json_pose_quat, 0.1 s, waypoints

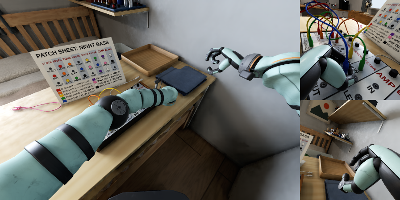R 545 -240 1097, 44 52 -73, 83 6 55, 13, tips 14 22 91, 14 57 91, 5 37 62. L 599 50 860, 68 41 -61, 51 -86 -1, 0, tips 15 -35 90, 16 -42 91, 6 -38 53. Base. Head -3 38. Camera 172 -6 1320, 67 -4 -74, -5 -100 1
{"right": {"position": [0.545, -0.240, 1.097], "rotation": [0.011, 0.581, 0.726, 0.368], "gripper": 0.013, "thumb": [0.014, 0.022, 0.091], "index": [0.014, 0.057, 0.091], "middle": [0.005, 0.037, 0.062]}, "left": {"position": [0.599, 0.050, 0.860], "rotation": [0.120, -0.866, -0.235, -0.426], "gripper": 0.000, "thumb": [0.015, -0.035, 0.090], "index": [0.016, -0.042, 0.091], "middle": [0.006, -0.038, 0.053]}, "base": [0.000, 0.000, 0.000], "head": [-0.047, 0.655]}

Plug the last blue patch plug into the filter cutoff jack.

{"right": {"position": [0.545, -0.241, 1.097], "gripper": 0.014, "thumb": [0.014, 0.022, 0.090]}, "left": {"position": [0.598, 0.049, 0.858], "rotation": [0.105, -0.885, -0.233, -0.390], "gripper": 0.001, "thumb": [0.018, -0.052, 0.078], "index": [0.020, -0.026, 0.077]}, "head": [-0.045, 0.655]}
